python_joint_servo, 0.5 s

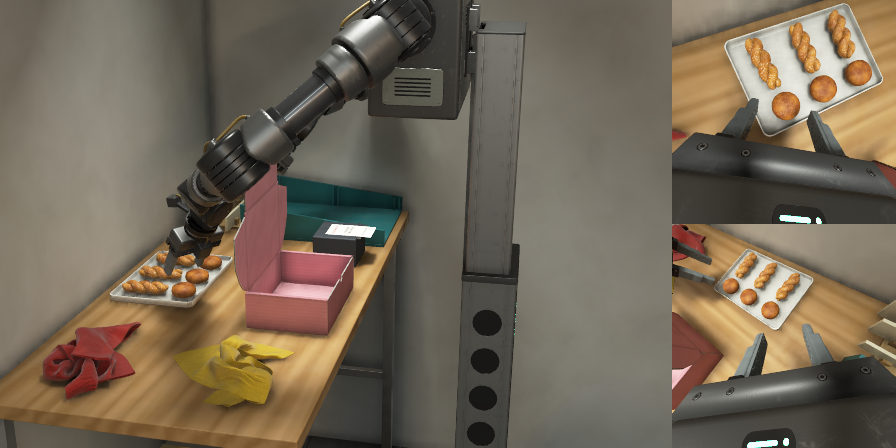R joints 29 49 -60 110 -27 -29 -120, 495 -193 175, 51 49 -71, 70 -71 0, 50. L joints 49 32 -89 88 -24 -32 -102, 550 130 88, 45 -34 -82, -60 -80 1, 69. Torso joints 946. Base. Camera -165 1893 828, 19 -93 -33, -98 -20 0
right.servo_j([0.505, 0.861, -1.048, 1.925, -0.477, -0.512, -2.092])
right.gripper.move(0.050)
left.servo_j([0.852, 0.560, -1.551, 1.528, -0.411, -0.560, -1.781])
left.gripper.move(0.069)
torso.move(0.946)
base.move(0.000, 0.000, 0.000)

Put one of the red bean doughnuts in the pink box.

right.servo_j([0.504, 0.861, -1.048, 1.924, -0.477, -0.508, -2.093])
left.servo_j([0.847, 0.511, -1.554, 1.486, -0.413, -0.584, -1.775])
